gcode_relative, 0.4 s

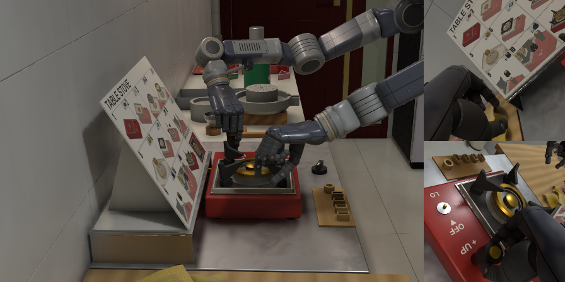R 563 35 113, -1 0 -100, -44 90 0, 15, tips 15 26 124, 15 67 125, 7 43 67, -10 40 59, -21 40 54. L 477 400 163, 43 21 -88, -90 4 -43, 9, tips 15 -30 125, 15 -64 126, 7 -44 74, -10 -40 66, -22 -39 59. Base. Camera 486 1432 605, 9 -94 -34, -100 -8 -3

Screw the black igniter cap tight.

T1 G91 G1 X-1.1 Y0.0 Z-0.8 A-0.1 B-0.4 C-37.4 S0.0
T1 M100 (middle) 0.0 0.0 -2.4
T1 M100 (ring) 0.1 1.3 -2.3
T1 M100 (little) -0.3 0.3 -1.4
